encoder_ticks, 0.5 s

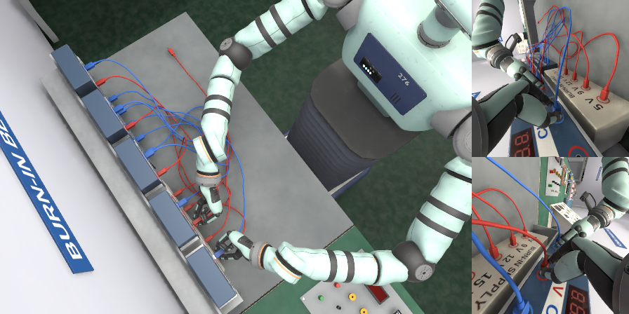R joints 57 25 -41 78 68 -48 -55, 634 -3 163, 77 7 -63, -9 100 0, 0, tips 15 31 104, 13 49 105, 6 38 53. L joints 53 38 -40 82 84 -47 -66, 635 99 163, 76 -6 -65, 9 100 1, 2, tips 15 -29 104, 13 -50 105, 6 -37 53. Torso joints 279. Base. Camera 606 111 1094, -16 -20 -97, -82 58 1
2693,2332,1578,2930,2822,1502,1419,0,15,31,104,13,49,105,6,38,53,2656,2484,1588,2977,3003,1508,1300,2,15,-29,104,13,-50,105,6,-37,53,279,0,0,2048

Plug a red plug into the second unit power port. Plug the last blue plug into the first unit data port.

2710,2321,1578,2878,2850,1520,1372,0,17,60,89,19,19,88,6,38,53,2673,2463,1590,2918,3032,1512,1251,0,17,-58,90,19,-21,89,6,-37,53,279,0,0,2048
